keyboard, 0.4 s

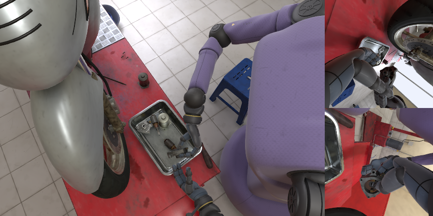R 29 827 207, -68 47 -56, 69 15 -71, 3, tips 17 28 105, 26 47 106, 7 47 106. L 30 846 153, -26 -40 88, 40 -87 -28, 82, tips 17 9 105, 26 -89 106, 7 -89 106. Camera 1386, -4 91 42, 100 5 0

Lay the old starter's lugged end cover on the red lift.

R> a26 f8 w73 k5 e11 l6 x3 thumb 0 4 -2 index 0 -3 -1 middle 0 -2 -1 L> d6 f2 s17 x1
